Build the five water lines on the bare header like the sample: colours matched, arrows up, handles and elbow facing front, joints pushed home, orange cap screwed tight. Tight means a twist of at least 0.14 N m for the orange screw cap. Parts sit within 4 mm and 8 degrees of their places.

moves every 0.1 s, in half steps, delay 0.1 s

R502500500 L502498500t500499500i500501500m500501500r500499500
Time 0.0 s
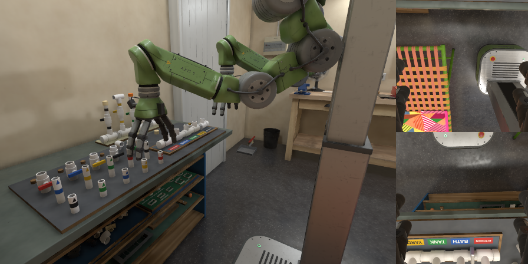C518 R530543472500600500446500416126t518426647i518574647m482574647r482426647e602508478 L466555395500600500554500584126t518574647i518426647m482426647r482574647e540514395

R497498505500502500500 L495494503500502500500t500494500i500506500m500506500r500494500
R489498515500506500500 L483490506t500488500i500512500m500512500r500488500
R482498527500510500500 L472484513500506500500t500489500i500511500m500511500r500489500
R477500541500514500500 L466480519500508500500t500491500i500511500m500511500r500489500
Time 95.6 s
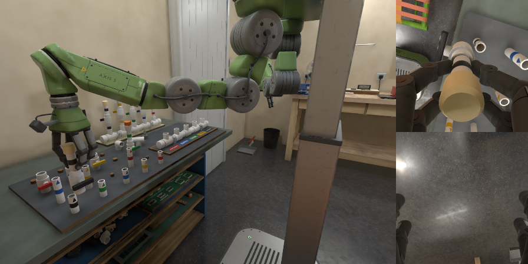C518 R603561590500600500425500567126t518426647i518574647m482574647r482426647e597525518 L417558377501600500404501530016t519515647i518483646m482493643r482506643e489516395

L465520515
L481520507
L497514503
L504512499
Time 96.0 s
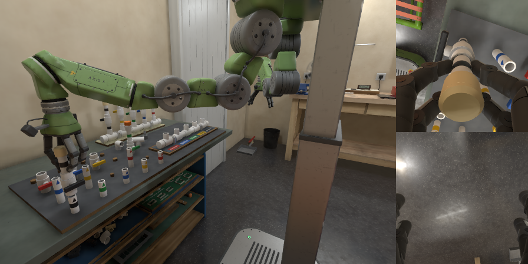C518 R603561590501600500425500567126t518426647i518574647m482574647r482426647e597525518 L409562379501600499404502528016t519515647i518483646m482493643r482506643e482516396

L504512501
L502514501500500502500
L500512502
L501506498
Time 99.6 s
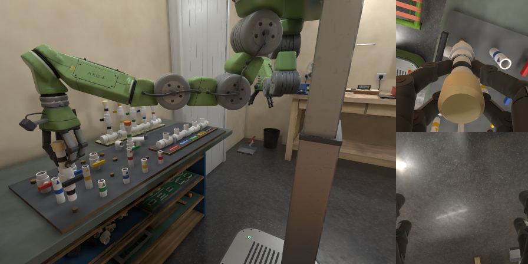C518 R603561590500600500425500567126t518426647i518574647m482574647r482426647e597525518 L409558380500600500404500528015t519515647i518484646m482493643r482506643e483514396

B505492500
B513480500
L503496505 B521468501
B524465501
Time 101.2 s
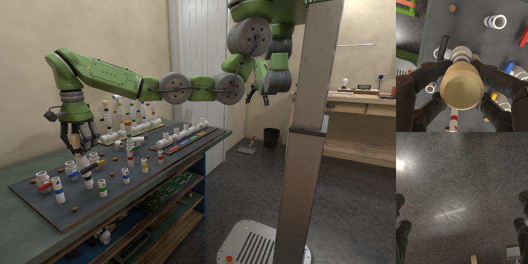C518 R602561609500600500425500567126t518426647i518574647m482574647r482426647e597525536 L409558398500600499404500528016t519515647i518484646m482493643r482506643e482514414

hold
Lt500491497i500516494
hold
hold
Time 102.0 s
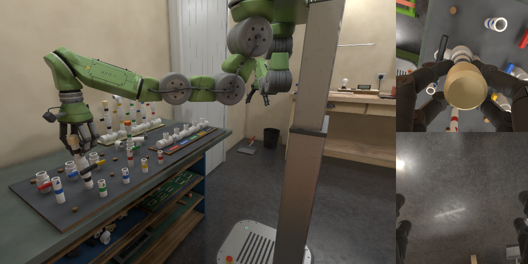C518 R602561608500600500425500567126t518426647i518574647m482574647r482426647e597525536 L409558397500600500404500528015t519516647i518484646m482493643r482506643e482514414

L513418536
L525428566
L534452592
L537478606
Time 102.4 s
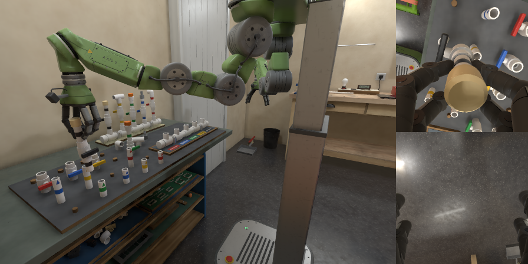C518 R602561608501600501425500567126t518426647i518574647m482574647r482426647e596525536 L411545404500600499404500528015t519516647i518485646m482493643r482506643e484505417

L537496612
L533500613
L527500615
L523500616
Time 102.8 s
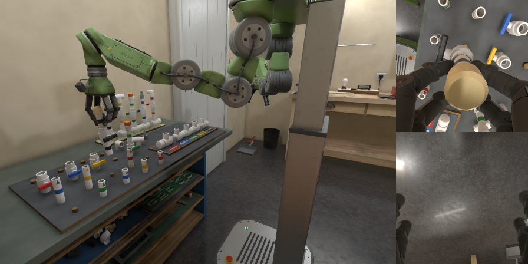C518 R602561608500600500425500567126t518426647i518574647m482574647r482426647e596525536 L418542426499600499404500528015t519516647i518485646m482493643r482506643e492504427

L522500616
L523500616
L527500615e506504546
L533500613e508506546
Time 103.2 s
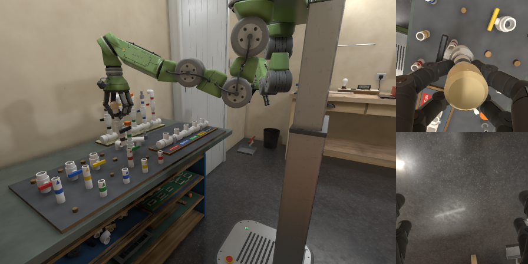C518 R602561608500600500425500567126t518426647i518574647m482574647r482426647e596525536 L423542450500600499404500528015t519516647i518485646m482493643r482506643e495503437

L538500610e511500545
L544496608e515494544
L550500605e515504544
L553500602e515506544
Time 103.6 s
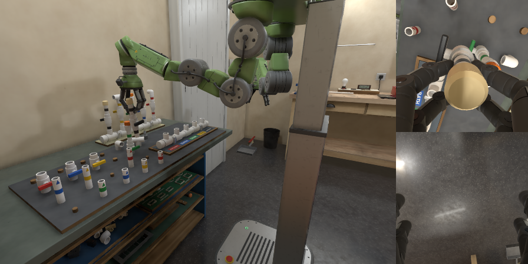C518 R602561608500600500425500567126t518426647i518574647m482574647r482426647e596525536 L430542474500600499404500528015t519516647i518485646m482493643r482506643e498503446

L557500601
L561498600
L568498594
L572498589
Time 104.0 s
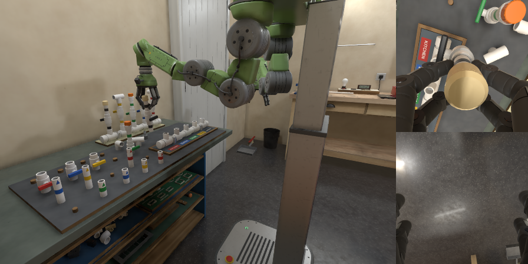C518 R602561608500600500425500567126t518426647i518574647m482574647r482426647e596525536 L440542493500600499404500528015t519516647i518485646m482493643r482506643e502503455

L578500585
L581500582
L582498580
L583498582
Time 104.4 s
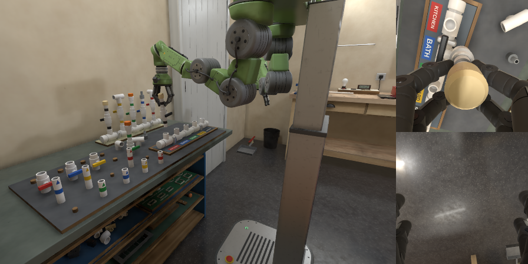C518 R602561608500600500425500567126t518426647i518574647m482574647r482426647e596525536 L457543514500600499404500528015t519516647i518485646m482493643r482506643e509502461

L582498580
L582500580
L582498580
L582498580
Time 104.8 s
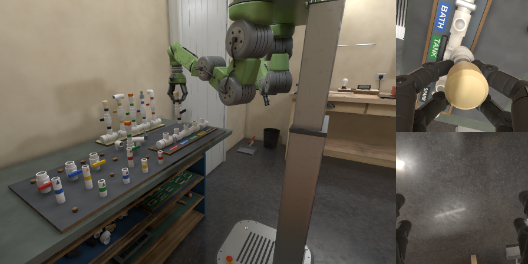C518 R602561608500600500425500567126t518426647i518574647m482574647r482426647e596525536 L474543532500600499404500528015t519516647i518485646m482493643r482506643e514500469

L584498580
L584500580
L584500580
L582498580
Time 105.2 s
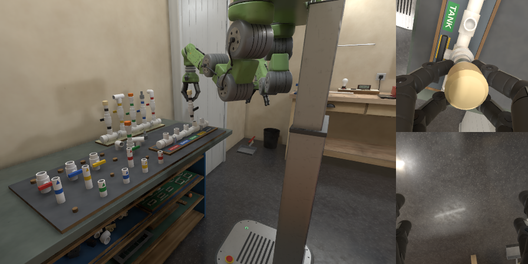C518 R602561608500600500425500567126t518426647i518574647m482574647r482426647e596525536 L489543547500600499404500528015t519516647i518485646m482493643r482506643e520497480

L580498579
L577498573
L565498562502500500500
L551496547
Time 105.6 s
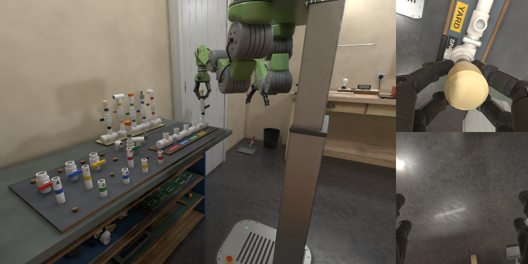C518 R602561608500600500425500567126t518426647i518574647m482574647r482426647e596525536 L508543566500600499404500528015t519516647i518485646m482493643r482506643e526492492

L527496524
hold
L499498496
hold
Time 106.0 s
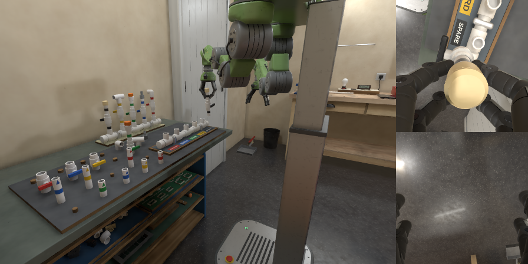C518 R602561608500600500425500567126t518426647i518574647m482574647r482426647e596525536 L515543573500600499404500528015t519516647i518485646m482493643r482506643e528490498

hold
hold
hold
hold
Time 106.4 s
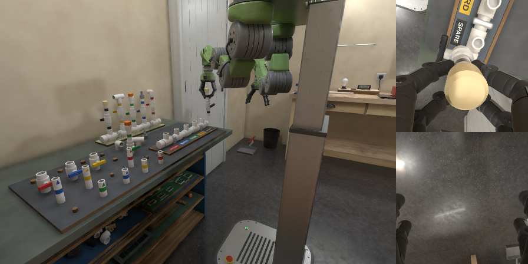C518 R602561608500600500425500567126t518426647i518574647m482574647r482426647e596525536 L514543573500600499404500528015t519516647i518485646m482493643r482506643e528490497

hold
hold
hold
L498498499498500500500
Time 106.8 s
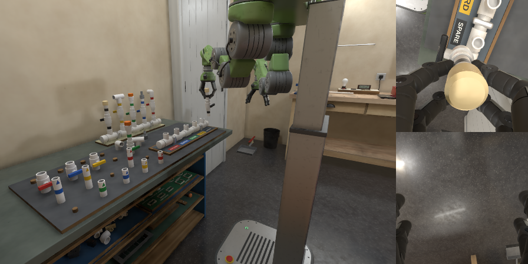C518 R602561608500600500425500567126t518426647i518574647m482574647r482426647e596525536 L514543573500600499404500528015t519516647i518485646m482493643r482506643e528490497

L483500504491502506500
L465500509486504512500
L459504510488504511500
L465510507491502506500
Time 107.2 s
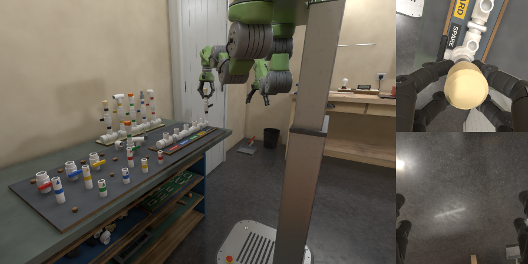C518 R602561608500600500425500567126t518426647i518574647m482574647r482426647e596525536 L511544574496600494404498529015t519516647i518485646m482493643r482506643e527487502

L480512501
L493512498
L501514496
L503514495
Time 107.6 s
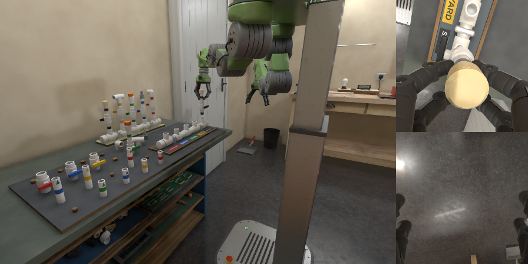C518 R602561608500600500425500567126t518426647i518574647m482574647r482426647e596525536 L505546575494599489405497530015t519516647i518485646m482493643r482506643e525485506

L501512496
L501514496500500502500
L501514496
hold
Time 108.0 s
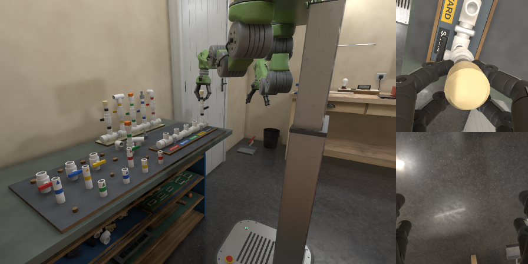C518 R603561608500600500425500567126t518426647i518574647m482574647r482426647e596525536 L506548575493599490405496530015t519516647i518485646m482493643r482506643e525487506

hold
L508486492e503506497
L522462488
L540460486
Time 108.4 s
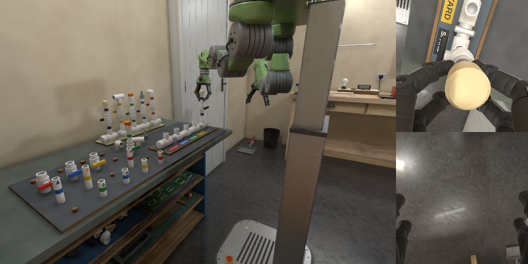C518 R602561608500600500425500567126t518426647i518574647m482574647r482426647e596525536 L506547575493599490405496530015t519516647i518485646m482493643r482506643e526487506

L551474481
L536490480
L516494490
hold
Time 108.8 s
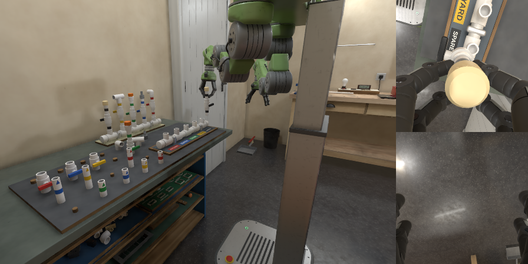C518 R603561608500600500425500567126t518426647i518574647m482574647r482426647e596525536 L514542573492599490405496530015t519516647i518485646m482493643r482506643e530487502

hold
hold
hold
L502496493
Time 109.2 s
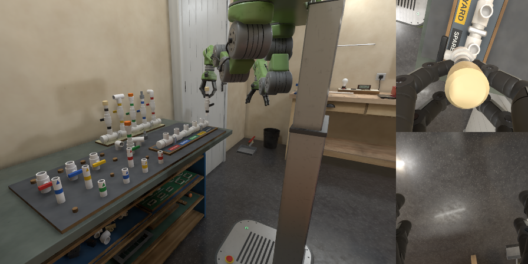C518 R602561608500600500425500567126t518426647i518574647m482574647r482426647e596525536 L514542573493599490405496530015t519516647i518485646m482493643r482506643e530486502

hold
L500498494
hold
hold
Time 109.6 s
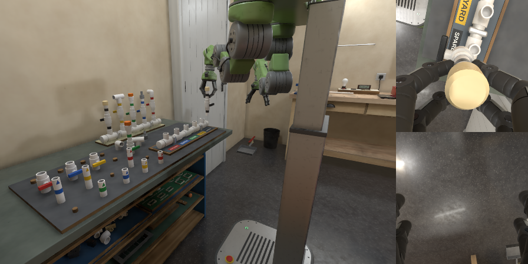C518 R602561608500600500425500567126t518426647i518574647m482574647r482426647e596525536 L514542572493599490405496530015t519516647i518485646m482493643r482506643e530486502

hold
hold
hold
hold
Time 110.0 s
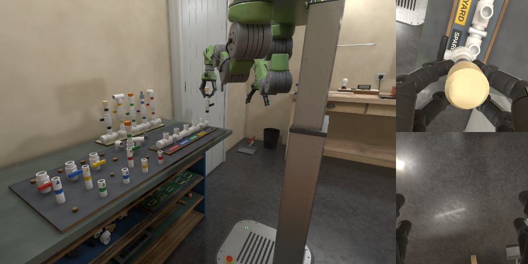C518 R602561608500600500425500567126t518426647i518574647m482574647r482426647e596525536 L514542572493599490405496530015t519516647i518485646m482493643r482506643e530486502

hold
hold
hold
hold
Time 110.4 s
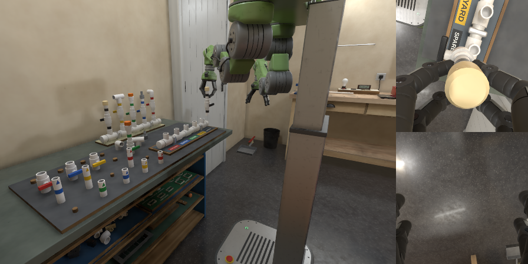C518 R602561608500600500425500567126t518426647i518574647m482574647r482426647e596525536 L514542572493599490405496530015t519516647i518485646m482493643r482506643e530486502

L482500503498502500500
L463502509496502501500
L458510513496502501500
L467518508
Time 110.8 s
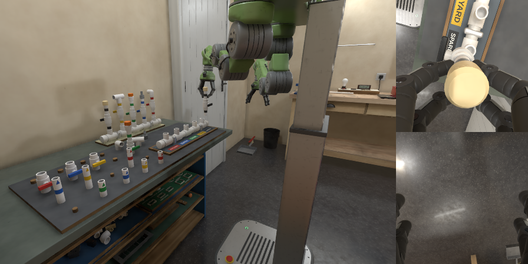C518 R602561608500600500425500567126t518426647i518574647m482574647r482426647e596525536 L512542573492599489405496531015t519516647i518485646m482493643r482506643e528485504

L482520503
L495516497
L503512495
L503512495
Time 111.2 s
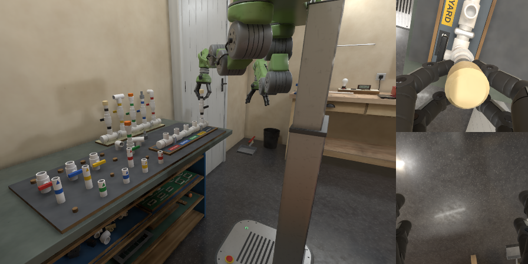C518 R602561608500600500425500567126t518426647i518574647m482574647r482426647e596525536 L506547575492599487405497531015t519516647i518485646m482493643r482506643e526486507

L501514496
L501514496
Le501534506
hold
